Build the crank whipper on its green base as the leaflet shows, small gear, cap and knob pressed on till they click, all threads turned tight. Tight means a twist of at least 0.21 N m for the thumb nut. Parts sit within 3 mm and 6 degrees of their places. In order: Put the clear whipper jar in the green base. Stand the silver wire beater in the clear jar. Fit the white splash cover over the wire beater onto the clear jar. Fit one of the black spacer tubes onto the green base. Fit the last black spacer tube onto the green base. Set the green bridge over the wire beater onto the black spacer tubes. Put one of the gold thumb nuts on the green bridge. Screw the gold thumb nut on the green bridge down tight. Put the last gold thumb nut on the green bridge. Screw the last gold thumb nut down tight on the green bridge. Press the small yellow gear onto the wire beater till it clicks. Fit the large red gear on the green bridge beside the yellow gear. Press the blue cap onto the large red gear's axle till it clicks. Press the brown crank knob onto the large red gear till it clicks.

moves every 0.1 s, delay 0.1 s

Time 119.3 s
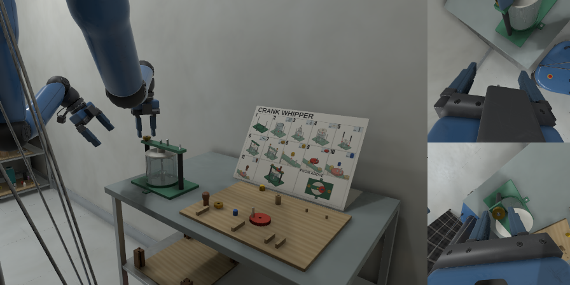C515 R441570526500600500591500540039e447520447 L401573529555581519480535408094e370548441

R537486499500487500500
R547492496500485500508
R550499491500484500500
R550503488500484500500
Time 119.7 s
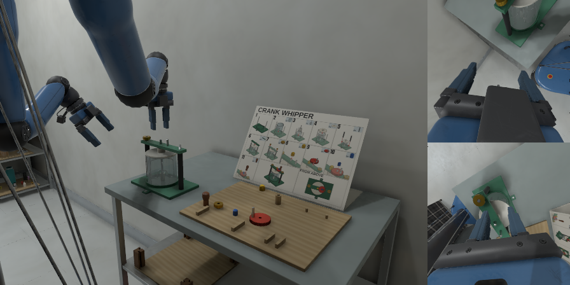C515 R456564526500600500582500557039e454520447 L401573529555581519480535408094e370548441

R548507483500484500500
R546508479500483499500
R543511475500483499500
R540513471500483500500
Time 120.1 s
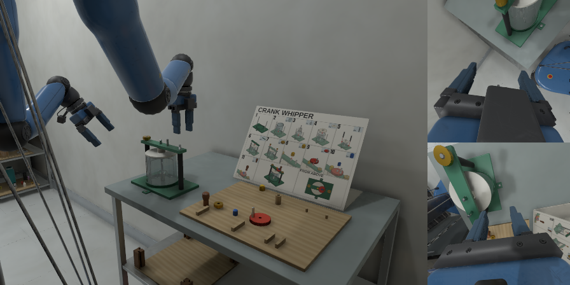C515 R477567519500600500565500576047e463524442 L401573529555581519480535408094e370548441

R536514467500483500500
R532515464500484500500
R528517460499484499500
R524518458499484499500
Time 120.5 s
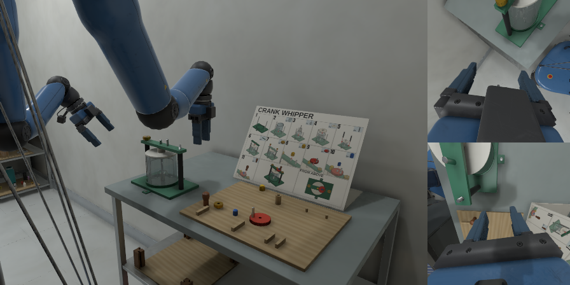C515 R494573505499600501544500590047e469532430 L401573529555581519480535408094e370548441

R520518457500485500500
R516519456500485500500
R512521455500485500500
R509523455500485500500
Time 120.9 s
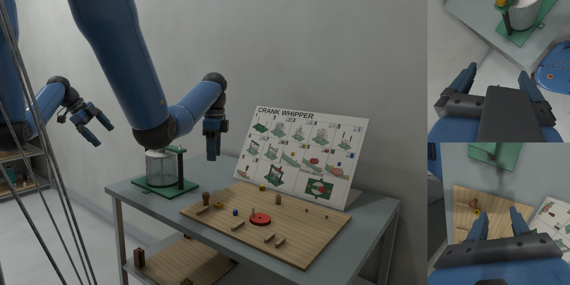C515 R503581486500600500522500598047e469540415 L401573529555581519480535408094e370548441

R505526457499486500500
R502528461499487499500
R500526472500490499500
R499521485500493500500
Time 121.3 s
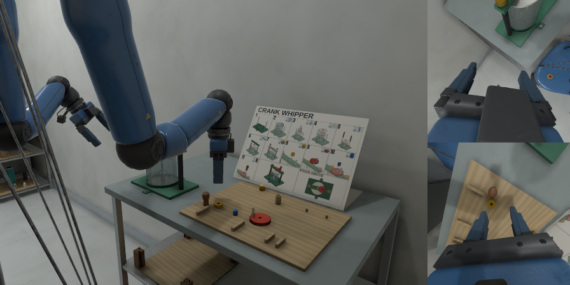C515 R506592467500600500500500600047e464545400 L401573529555581519480535408094e370548441

R500511494
R500504499
hold
hold
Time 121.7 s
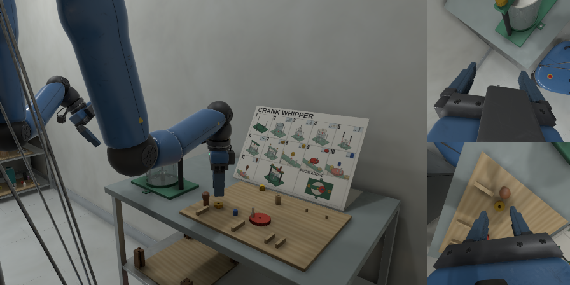C515 R506598463500600500494500600047e462546396 L401573529555581519480535408094e370548441

hold
hold
R500509500
R500519500
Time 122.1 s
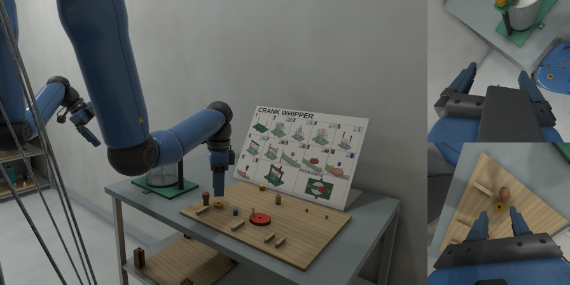C515 R506599463500600500494500600047e462546396 L401573529555581519480535408094e370548441

R500525500
R500526500
R500518500
R500508500
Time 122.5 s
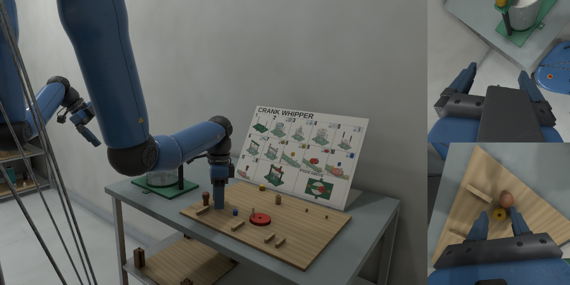C515 R506610463500600500494500600047e462546396 L401573529555581519480535408094e370548441

hold
R500500500500499500500
R500500500500499500460
R500500500500500500460
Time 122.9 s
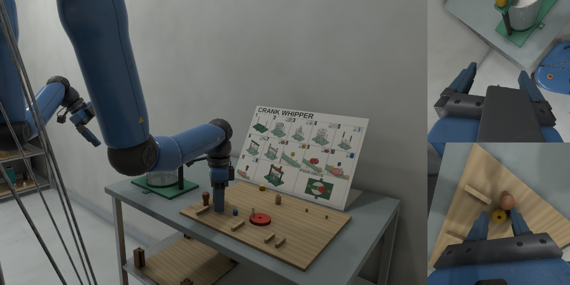C515 R506611463500600500493500600047e462546396 L401573529555581519480535408094e370548441

R500499500500500500460
hold
R499500500500500500460
R499500500500500500468
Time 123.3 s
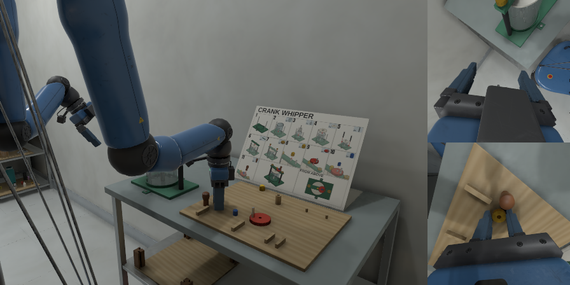C515 R506611463500600500493500600027e462546396 L401573529555581519480535408094e370548441

hold
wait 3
R500498500 L500497500
R500491500e500491500 L500491500e500491500
R500483500e500482500 L500483500e500482500
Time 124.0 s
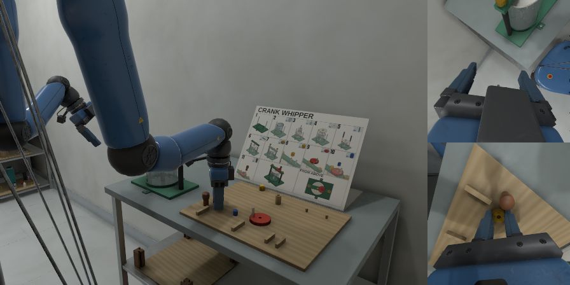C515 R506610463500600500493500600026e462546396 L401573529555581519480535408094e370548442

R500477500e500478500 L500477500e500478500
R500476499e500479500 L500477499e500479500
R500479499e500480500 L500479499e500480500
R500486500e500482500 L500486500e500482499
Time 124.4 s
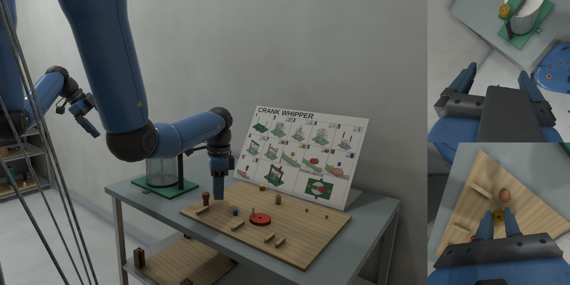C515 R506601463500600500493500600026e462538396 L401564529555581519480535408094e370539442

hold
L500499500
hold
hold
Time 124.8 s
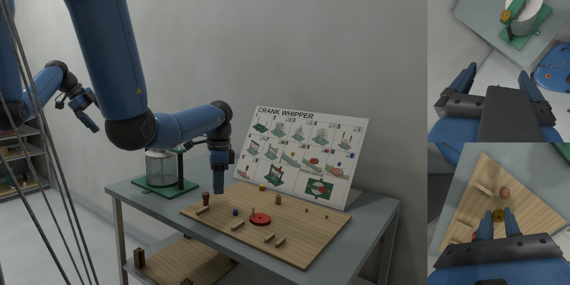C515 R506598463500600500493500600026e462533396 L401560529555581519480535408094e370534441

hold
R499489501500498500500
R497479503500495500500
R491469509500490500500
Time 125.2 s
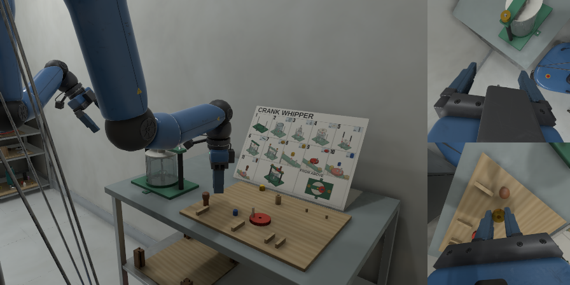C515 R506596463500600500492500600026e462533396 L401560529555581519480535408094e370534441

R484463516500485500500
R479464523500482500500
R475467527500480500500
R473471530499479500500
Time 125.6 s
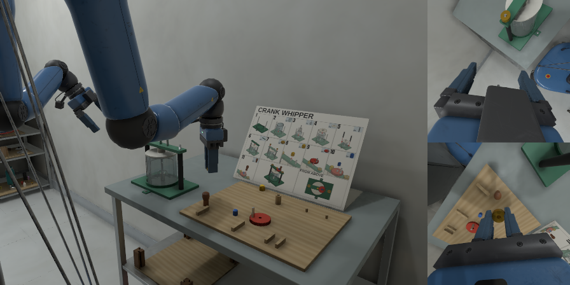C515 R499581470500600500471500596026e462533399 L401560529555581519480535408094e370534441

R472474531500478501500
R470477532500478501500
R469480532500477500500
R470486532500476500500
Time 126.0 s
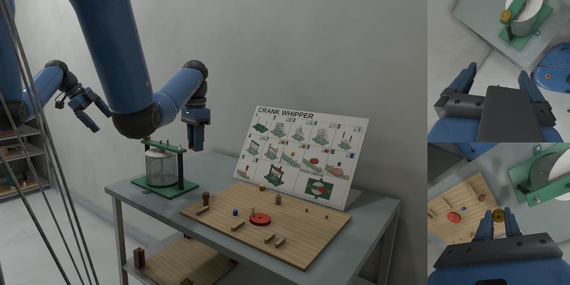C515 R487570483500600500441500581026e462530410 L401560529555581519480535408094e370534441

R473493529500477501500
R481501520500482501500
R490507510501489500500
R496506504501495500500
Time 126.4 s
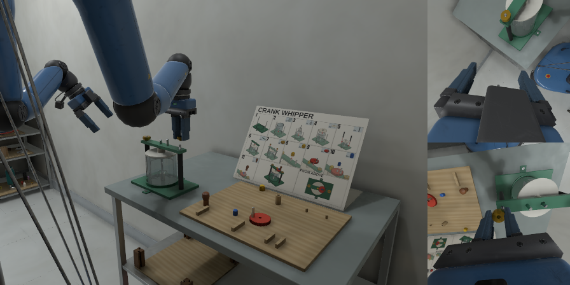C515 R475566495500600499418501557026e460526419 L401560529555581519480535408094e370534441

hold
hold
R501500499500500500500
hold
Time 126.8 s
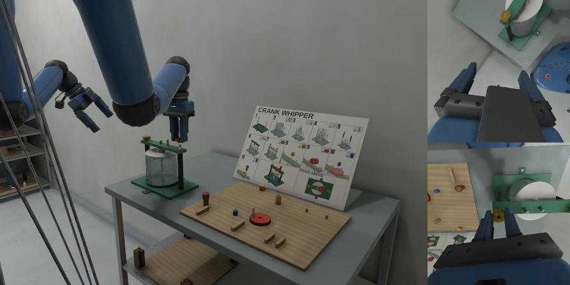C515 R474568496500600500415500553026e460526419 L401560529555581519480535408094e370534441

R500500500
R500501500
R500503500
R500505500
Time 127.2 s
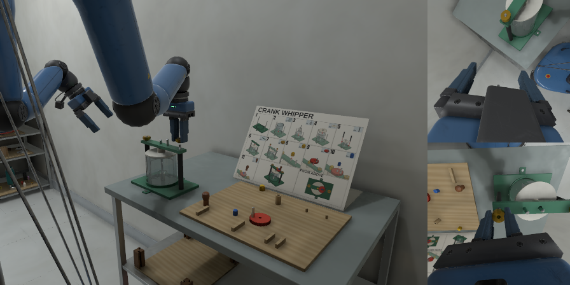C515 R474568496500600500415500553026e460526419 L401560529555581519480535408094e370534441

R500507500
R500508500
R500508500
R500505500
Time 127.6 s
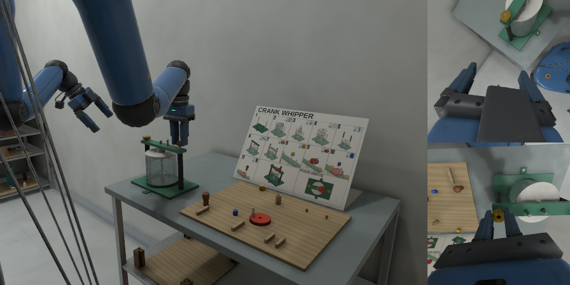C515 R474572496500600500415500553026e460527419 L401560529555581519480535408094e370534441

hold
hold
R500500500500523500500 L500500500
R500500500500547500500
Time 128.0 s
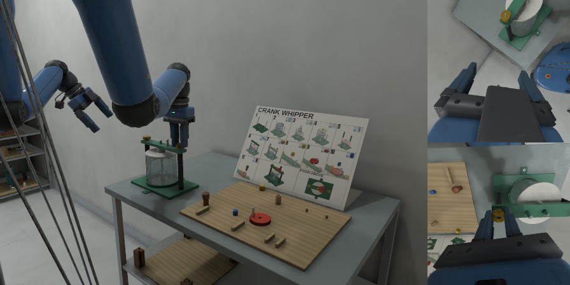C515 R474573496500600500415500553026e460527419 L401560529555581519480535408094e370534441

R500501500500555500500
R500501499500555500500
R500501499500555500500
R500501499500556500500
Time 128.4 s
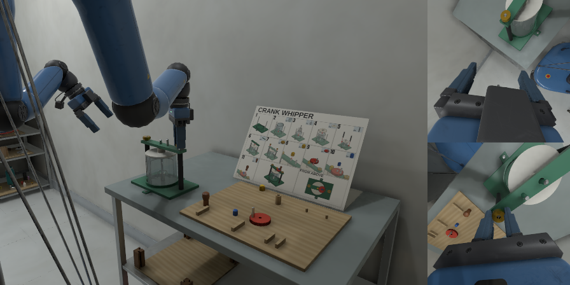C515 R474573496500600500476500597026e460527419 L401560529555581519480535408094e370534441

R500501499500556500500
R500501499500555500500
R500501499500555500500
R500501499500556500500
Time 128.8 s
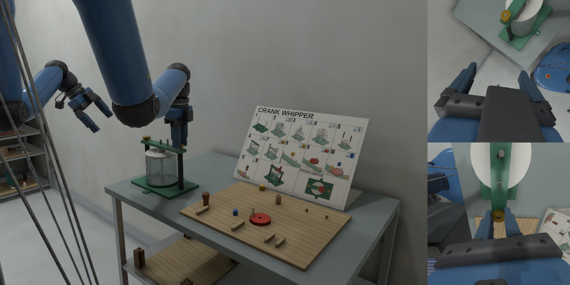C515 R474573496500600500557500582026e460527419 L401560529555581519480535408094e370534441

R500501499500556500500
R500501499500551500500
R500501499500532500500
hold
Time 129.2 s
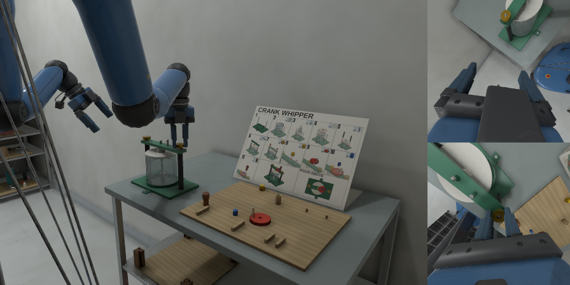C515 R474573496500600500599500514026e460527419 L401560529555581519480535408094e370534441

hold
R500500499499500500500
hold
hold
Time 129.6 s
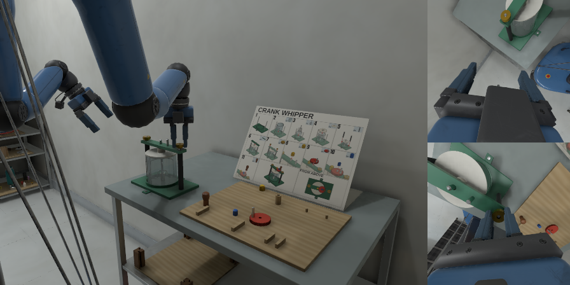C515 R474573496500600500600500504026e460527419 L401560529555581519480535408094e370534441

R500501499500500500510
hold
hold
hold
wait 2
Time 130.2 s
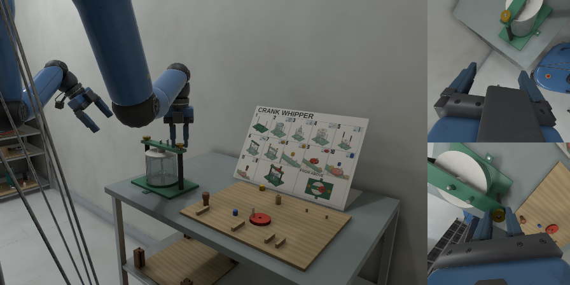C515 R474573496500600500600500504036e459527419 L401560529555581519480535408094e370534441

R500499500500495500500
R500499500500475500500
R500499501500453500500
R500499501500443500500
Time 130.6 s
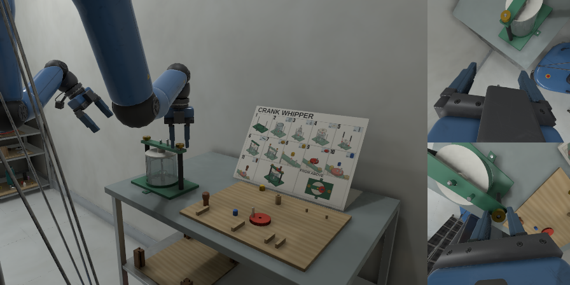C515 R474573496500600500598500520036e459527419 L401560529555581519480535408094e370534441

R500500500500441500500
R500500500500442500500
R500500500500442500500
R500500500500441500500
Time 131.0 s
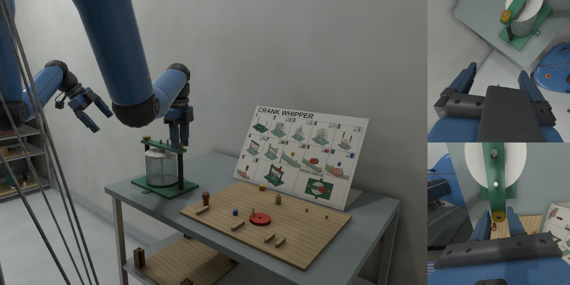C515 R474573496500600500547500588036e459527419 L401560529555581519480535408094e370534441

R500500500500441500500
R500499500500442500500
R500499499499442500500
R500500499499441500500
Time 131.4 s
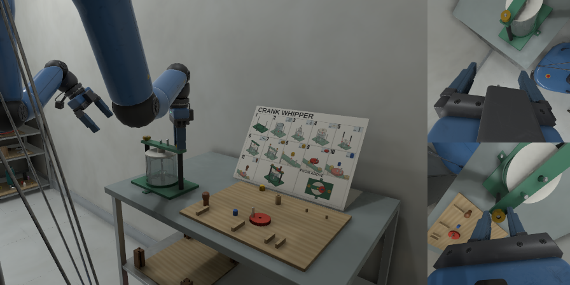C515 R474573497500600500461500592036e459527419 L401560529555581519480535408094e370534441

R500500500500441500500
R500500500500441501500
R500500500500441500500
R500499500500442500500
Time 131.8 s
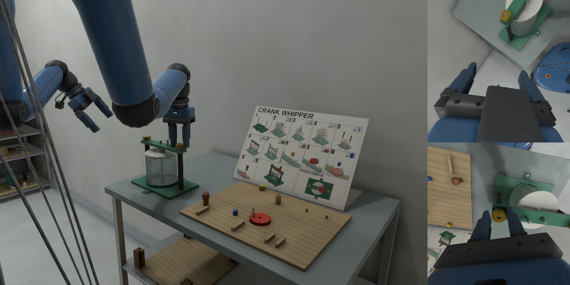C515 R474573496500600500403500526036e460527419 L401560529555581519480535408094e370534441

R499499500500442500500
R500500500500441500500
R500500500500441500500
R500500500500442500500
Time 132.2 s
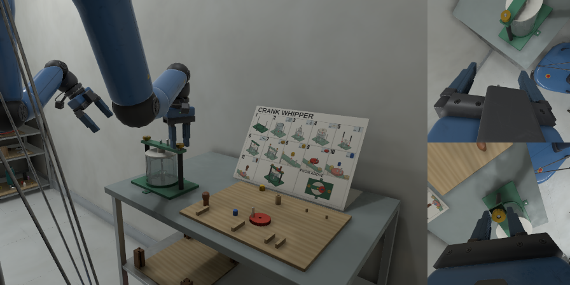C515 R474573496500600500419500441036e460527419 L401560529555581519480535408094e370534441

R500500500500441500500
R500500500500441500500
R500499500500441500500
R500499499500442500500
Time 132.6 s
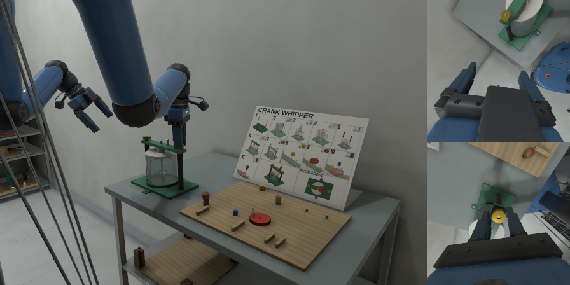C515 R474573496500600500496500400036e460527419 L401560529555581519480535408094e370534441

R500500500500442500500
R500500500500441500500
R500500500500445500500
R500500499500466500500
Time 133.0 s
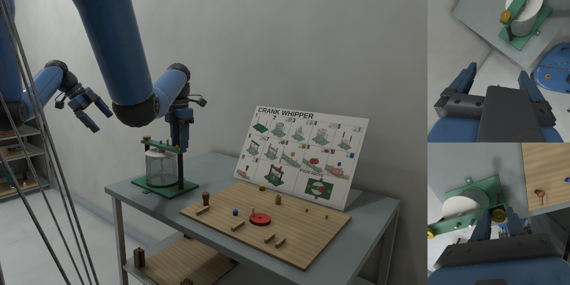C515 R474573496500600500575500434036e460527419 L401560529555581519480535408094e370534441

hold
hold
R500499500500500500500
hold
R500500500500500500464
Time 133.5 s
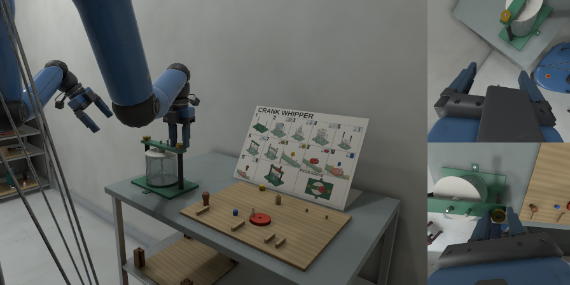C515 R474573496500600500592500460036e460527419 L401560529555581519480535408094e370534441

R500500500
hold
hold
hold
hold
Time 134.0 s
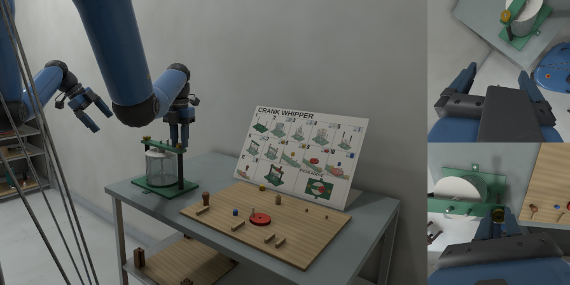C515 R474573496500600500592500460026e459527419 L401560529555581519480535408094e370534441

R500500500500504500500
R500500500500525500500
R500500500500547500500
R500500500500557500500
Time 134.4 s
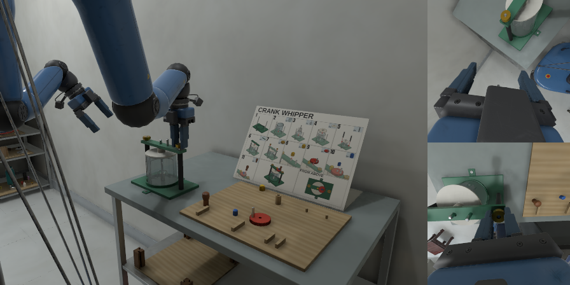C515 R474573496500600500578500437026e460527419 L401560529555581519480535408094e370534441

R500500500500559500500
R500500500500559500500
R500500500500558500500
R500500500500558499500
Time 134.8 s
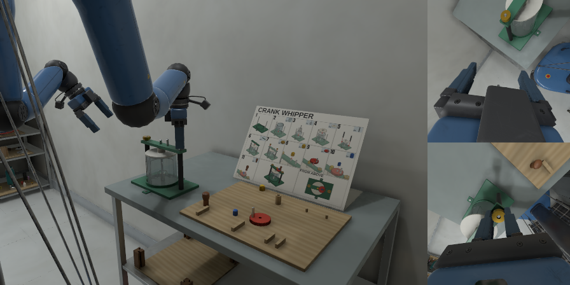C515 R474573496500600500500500400026e460527419 L401560529555581519480535408094e370534441

R500500500500559499500
R500500500500559500500
R500500500500559500500
R500500500500559500500
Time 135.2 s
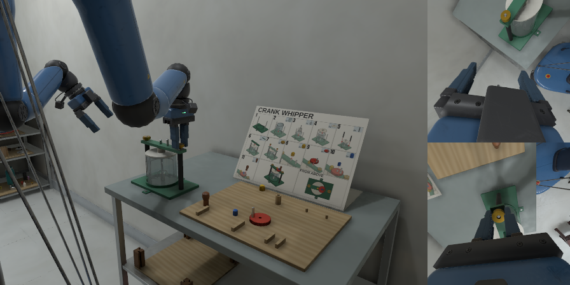C515 R474573496500600500422500437026e460527419 L401560529555581519480535408094e370534441

R500500500500558500500
R500500500500559500500
R500500500500559500500
R500500500500559499500
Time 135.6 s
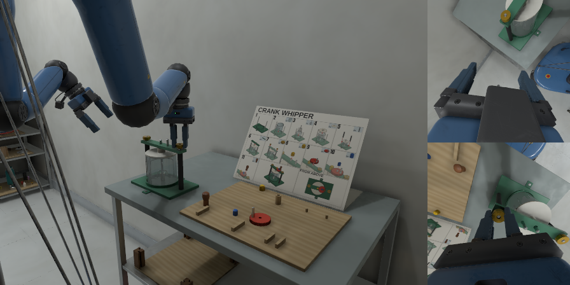C515 R474573496500600500402500522026e460527419 L401560529555581519480535408094e370534441

R500500500500559499500
R500500500500558500500
R500500500500559500500
R500500500500559499500
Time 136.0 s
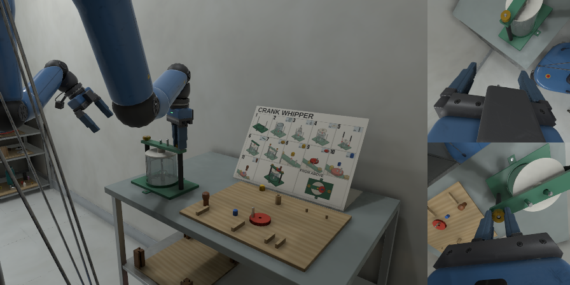C515 R474573496500600500456500590026e460527419 L401560529555581519480535408094e370534441

R500500500500558500500
R500500500500559500500
R500500500500559500500
R500500500500559500500
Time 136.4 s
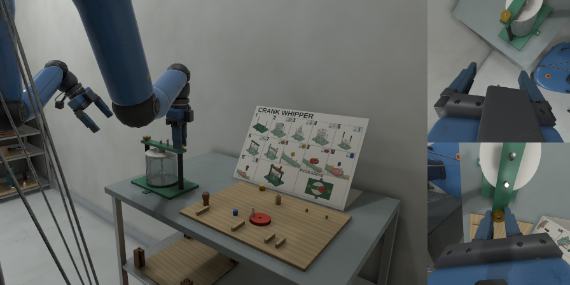C515 R474573496500600500543500590026e460527419 L401560529555581519480535408094e370534441

R500500500500559500500
R500500500500559500500
R500500500500554500500
R500500500500533500500
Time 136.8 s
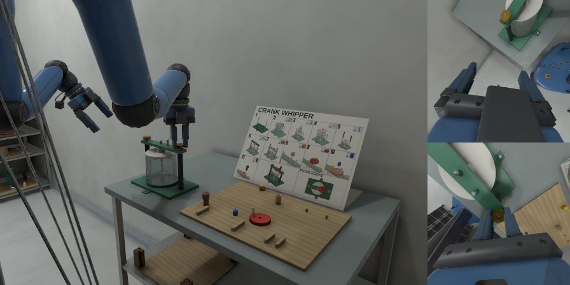C515 R474573496500600500597500524026e460527419 L401560529555581519480535408094e370534441

R500500500500512500500
hold
hold
R500500500500500500510
hold
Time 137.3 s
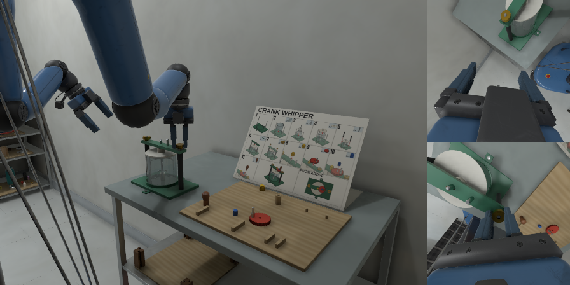C515 R474573496500600500600500504026e460527419 L401560529555581519480535408094e370534441

hold
hold
R500500500500496500500
R500499500500475500500
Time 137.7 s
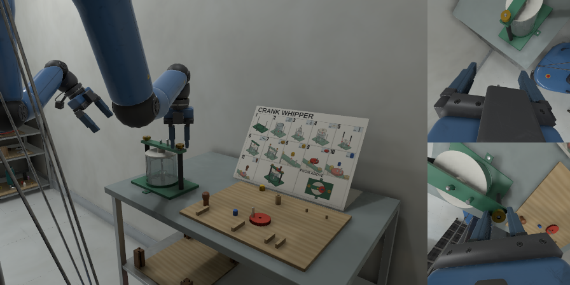C515 R474574496500600500600500505036e460527419 L401560529555581519480535408094e370534441

R500499500500453500500
R500500500500443500500
R500500500500441500500
R500500500500441500500
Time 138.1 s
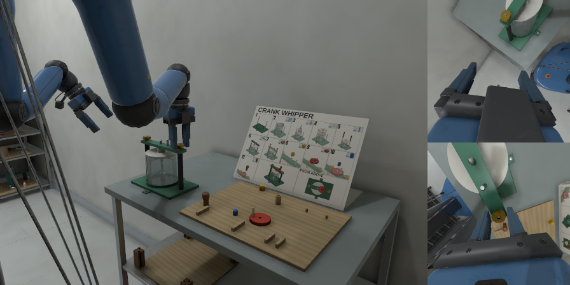C515 R474574496500600500573500568036e460527419 L401560529555581519480535408094e370534441

R500500500500442500500
R500500499500441500500
R500499499500441500500
R500499500500441500500
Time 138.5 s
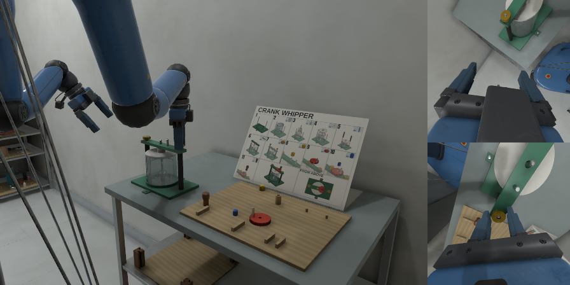C515 R474574496500600500493500600036e459527419 L401560529555581519480535408094e370534441

R500500500500441500500
R500500500499442500500
R500500500499442500500
R500500500500441500500
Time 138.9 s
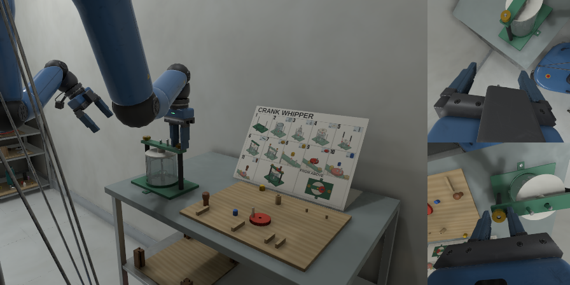C515 R474573496500600500418500557036e460527419 L401560529555581519480535408094e370534441

R500500500500441500500
R500499500500442500500
R500499500500442500500
R500500499500441500500
